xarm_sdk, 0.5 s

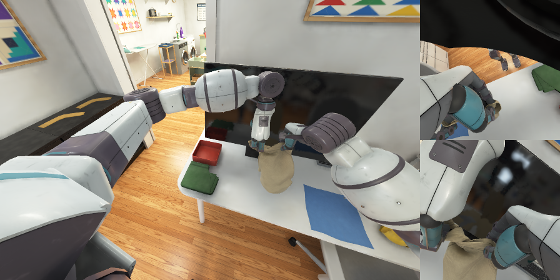R 631 -77 637, 14 2 -99, 97 17 14, 0, tips 26 54 150, 31 73 155, 6 65 151. L 616 52 640, 40 5 -91, 85 34 40, 3, tips 23 -54 147, 29 -75 152, 6 -80 152. Base. Head 25 43. Camera 101 35 1080, 66 31 -68, 43 -90 0
right.set_servo_cartesian([631.0, -77.2, 637.5, 171.8, 0.0, 100.0])
right.set_gripper_position(0)
right.move_thumb(25.6, 54.2, 150.0)
right.move_index(30.6, 72.9, 155.0)
right.move_middle(6.1, 65.1, 151.2)
left.set_servo_cartesian([616.1, 52.0, 640.1, 156.5, 5.4, 109.6])
left.set_gripper_position(20)
left.move_thumb(23.3, -54.1, 147.1)
left.move_index(29.4, -74.8, 151.6)
left.move_middle(5.8, -79.7, 151.7)
base.move(0.0, 0.0, 0.0)
head.move(25.3, 42.8)

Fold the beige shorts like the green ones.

right.set_servo_cartesian([631.1, -76.5, 638.2, 171.7, 0.0, 100.0])
right.move_thumb(25.5, 77.5, 138.9)
right.move_index(29.1, 49.5, 144.6)
right.move_middle(6.6, 61.1, 149.0)
left.set_servo_cartesian([615.1, 96.5, 667.0, 161.0, 9.6, 124.8])
left.set_gripper_position(359)
left.move_thumb(21.4, -22.6, 153.1)
left.move_index(29.5, -93.2, 154.5)
left.move_middle(5.7, -92.9, 154.4)
base.move(0.0, 0.1, 0.0)
